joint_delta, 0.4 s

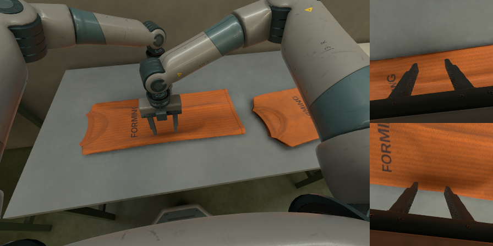R joints 98 12 -110 114 -90 70 -79, 467 20 864, -1 0 -100, 1 -100 0, 69. L joints 98 10 -116 76 105 -68 62, 679 21 864, 0 0 -100, 1 -100 0, 69. Torso joints 679. Base. Head -8 55. Camera 128 -10 1393, 56 -8 -82, -14 -99 0

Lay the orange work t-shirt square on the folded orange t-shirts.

R468494476488456485503500 L473493485491483526504500 B500500500
